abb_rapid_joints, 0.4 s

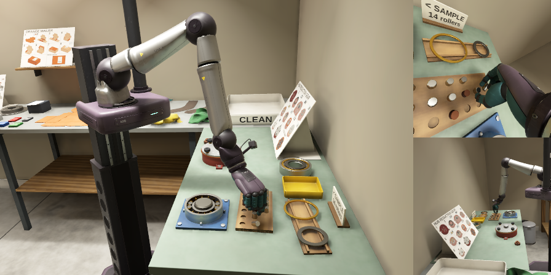R joints -37 67 -15 98 20 -18 13, 553 189 892, 0 0 -100, 100 1 0, 10, tips 15 29 124, 15 65 125, 7 44 74, -10 41 66, -21 40 59. Torso joints 879. Base. Camera 1113 -409 1461, -74 56 -37, 62 78 -6
MoveAbsJ [-37.1,67.5,-15.2,98.2,20.3,-17.6,13.1], vmax, fine, tool0;
g_MoveTo 10.4;
Set_thumb [14.9,28.9,123.9];
Set_index [15.0,64.7,125.1];
Set_middle [6.6,43.8,74.0];
Set_ring [-10.3,40.7,66.3];
Set_little [-21.3,39.5,59.1];
Set_torso [878.6];
Set_base [0.0,0.0,0.0];

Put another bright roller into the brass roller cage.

MoveAbsJ [-36.8,68.9,-15.0,97.3,20.3,-18.1,13.2], vmax, fine, tool0;
g_MoveTo 3.3;
Set_thumb [15.0,32.8,123.9];
Set_index [15.8,58.4,125.2];
Set_middle [6.6,44.0,74.1];
Set_ring [-10.3,40.7,65.8];
Set_little [-21.7,39.6,58.4];
Set_base [0.1,0.0,0.0];
